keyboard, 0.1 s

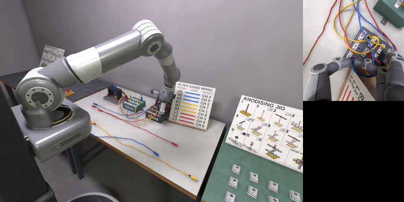R 85 587 914, -19 98 6, 6 -5 100, 5, tips 0 -17 159, 30 95 176, 0 11 161, -30 95 176. Camera 667, 2 49 87, 100 -4 0

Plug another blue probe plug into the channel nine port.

> x5
